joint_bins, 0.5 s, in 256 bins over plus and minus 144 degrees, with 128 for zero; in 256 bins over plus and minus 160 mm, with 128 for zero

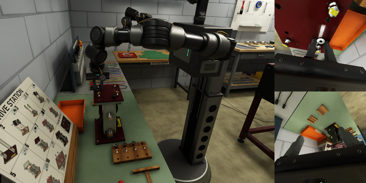R joints 119 70 -99 125 -70 19 95, 454 -333 1123, 25 40 -88, -85 53 0, 100. L joints 102 15 -110 63 -64 30 54, 654 120 1021, 0 -34 -94, 100 0 0, 23. Torso joints 764. Camera 667 950 1394, -24 -87 -43, -97 24 4

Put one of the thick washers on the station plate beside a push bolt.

128 128 128 128 128 128 128 231 130 128 129 129 126 129 129 67 128
